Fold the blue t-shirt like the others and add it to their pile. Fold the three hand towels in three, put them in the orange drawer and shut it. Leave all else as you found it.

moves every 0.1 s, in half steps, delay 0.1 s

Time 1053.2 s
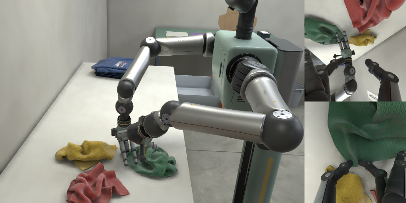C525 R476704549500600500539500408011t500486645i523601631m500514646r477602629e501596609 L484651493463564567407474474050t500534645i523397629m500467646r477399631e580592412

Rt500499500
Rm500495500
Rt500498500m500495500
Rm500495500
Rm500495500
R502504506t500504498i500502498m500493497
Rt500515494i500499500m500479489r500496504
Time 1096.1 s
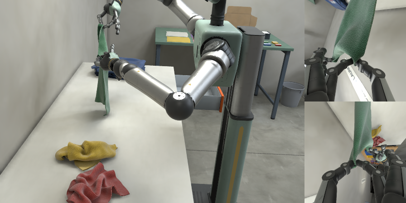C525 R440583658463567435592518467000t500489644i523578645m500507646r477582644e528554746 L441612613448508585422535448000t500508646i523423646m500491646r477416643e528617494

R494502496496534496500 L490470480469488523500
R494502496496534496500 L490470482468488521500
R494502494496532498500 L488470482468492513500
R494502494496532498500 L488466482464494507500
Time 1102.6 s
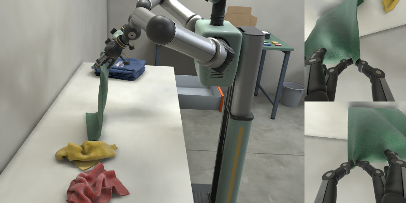C525 R445620650435575488522504403000t500489644i523578645m500507646r477582644e513549727 L444620598435574516464488407000t500507645i523423646m500491646r477416643e509557516

R544538497502500494500 L544538497502494492500e504486504
R544538497502500492500 L544536497502494492500e502492504
R546538497502500492500 L544538497500496492500
R546538497502500492500 L544538497498500490500
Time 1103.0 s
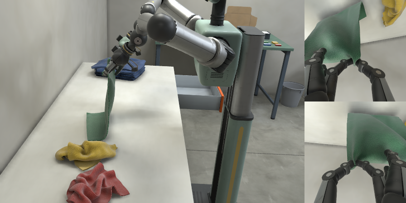C525 R453627649438578489523504403000t500489644i523578645m500507646r477582644e512550726 L452627597439578514467491406000t500507645i523423646m500491646r477416643e509555516

R544538497502500492500e492504490 L544538497498500490500
R542538497502500492500e492502488 L544538499498500492500
R544538497502500492500 L544540499498500492500
R544538499502500490500 L544538499498500492500e490506508
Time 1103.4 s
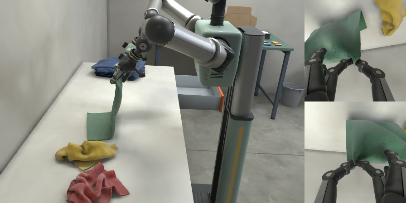C525 R463636648443581489523503403000t500489644i523578645m500507646r477582644e510551724 L462636596444582513466492406000t500507645i523423646m500491646r477416643e508557516

R544538499502500490500 L542538499498500492500e496490512
R544538497502500492500 L544538499498500492500e496486514
R544540497502500492500 L544538499498500492500e490500512
R544540497502500492500 L544540499498500492500e484512510
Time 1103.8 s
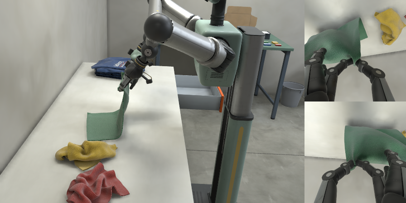C525 R473646648449586491523503403000t500489644i523578645m500507646r477582644e506554720 L472646595449585512466492406000t500507645i523423646m500491646r477416643e506556520

R542538499502500492500 L542540499498500490500e484514512
R540536499502500492500 L538536499498500492500e486512510
R536534499500502494500 L536532499498500494500e486514510
R532530499500500494500 L532528499500500494500e488514510
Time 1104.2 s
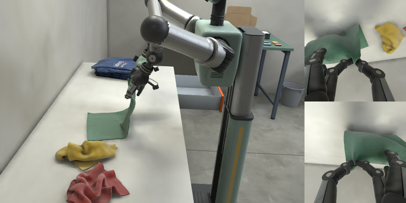C525 R480654647454588491523503403000t500489644i523578645m500507646r477582644e504556717 L479653595453588511465493406000t500507645i523423646m500491646r477416643e504558522

R530526499502500494500 L530526501500500494500e488514508
R526522499502500496500 L526524501498500494500e482534504
R522520501502500496500 L522522503498502494500e476580493
R520516500 L518518502498500496500e476610481
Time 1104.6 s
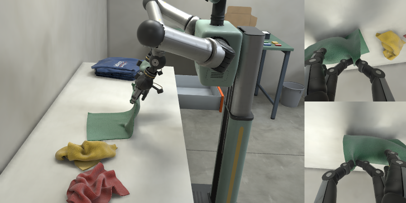C525 R486659647457590492523503403000t500489644i523578645m500507646r477582644e501559714 L485659595457590510465494407000t500507645i523423646m500491646r477416643e501562524

R516512500500500498500 L512514496e486584488
R512510500500500498500 L510510498500498498500e494538496
L508504502500500500500
hold
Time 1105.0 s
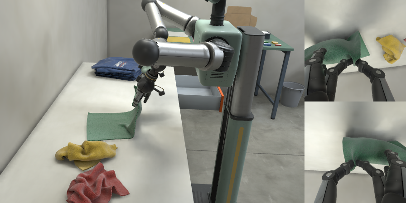C525 R489662647458591492523503403000t500489644i523578645m500507646r477582644e499560712 L487662595459591510465494406000t500507645i523423646m500491646r477416643e497578522

hold
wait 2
L502498500
R502498502
hold
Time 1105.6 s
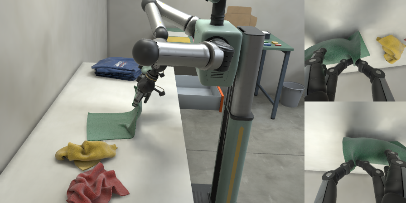C525 R489662647458591492523503403000t500489644i523578645m500507646r477582644e499560712 L487662595459591510465494407000t500507645i523423646m500491646r477416643e497578522

hold
hold
R502502502500500498500 L506502502500498498500
R500508504 L510506504500496498500
R498514508500502496500 L512510506498492496500e489492524
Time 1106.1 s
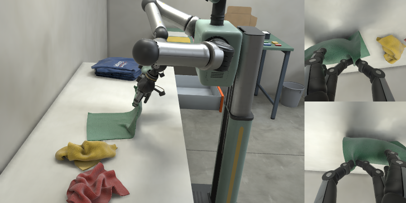C525 R489663647459591492523502403000t500489644i523578645m500507646r477582644e499561713 L488663595460591509466495406000t500507645i523423646m500491646r477416643e497578523

R498516510500502494500 L514516510498490494500e485488532
R496520510500500492500 L512520512498488492500e487480534
R494524510500500490500 L510524512498486492500e485482536
R494528510500502490500 L508526510498486490500e489482536
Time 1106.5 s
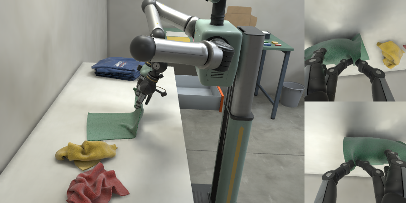C525 R487667649464593493523501403000t500489644i523578645m500507646r477582644e500566717 L490667597463593505473495404000t500507645i523423646m500491646r477416643e493575531

R492528510500502490500 L504528508498486488500e493478532
R490528508502502488500 L498528506500486488500e497482522
R484526504504502488500 L494528504500486488500e496490514
R480528500504502488500 L488528500502486488500e500494506
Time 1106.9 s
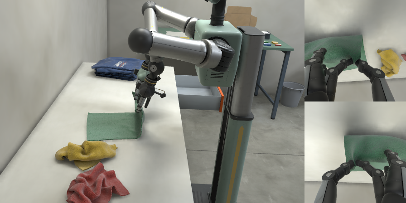C525 R486673651471595493522500402000t500489644i523578645m500507646r477582644e500569720 L490673599470595501482495402000t500507645i523423646m500491646r477416643e492571537

R474530499504504486500 L482530498502486486500e500504498
R470528499504504486500 L476528499502486486500e498520492
R470528497504502488500 L476528497502486486500
R470528497502502490500 L476528497502488488500
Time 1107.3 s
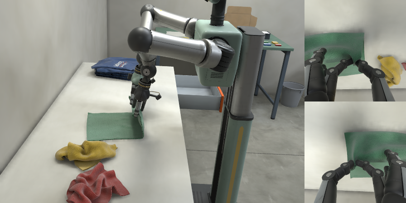C525 R479680651482598497519501402000t500489644i523578645m500507646r477582644e497575717 L486680599481598498493497400000t500507645i523423646m500491646r477416643e492574537

R474526497502502490500 L478528497502490490500e498532488
R474526499502502490500 L478526497502492490500e498536490
R474528497502504492500 L478526495502494490500
R474526497502504492500 L478526495502496492500
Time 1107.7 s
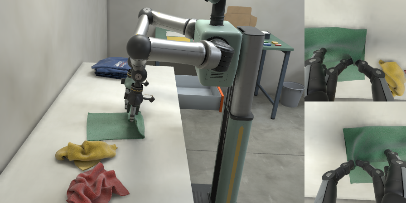C525 R474686650489599498518500402000t500489644i523578645m500507646r477582644e495578714 L481686599489599498500498400000t500507645i523423646m500491646r477416643e491579535

R476526497502502492500 L476528495502496492500
R476524497500502492500 L478526495502494492500
R478524497500502492500 L478522495500494494500
R480520496502502494500 L482518496500496494500
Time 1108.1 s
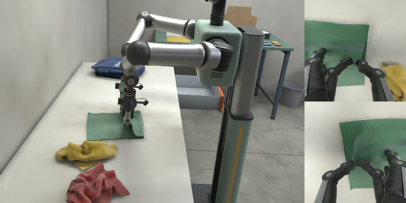C525 R468692649495600499516500401000t500489644i523578645m500507646r477582644e493582710 L476692598495600500503500400000t500507645i523423646m500491646r477416643e491584535

R484514498502502496500 L486516496502496496500
R490510498 L488512496502496496500
R494506498500500498500 L492508496
R498504500
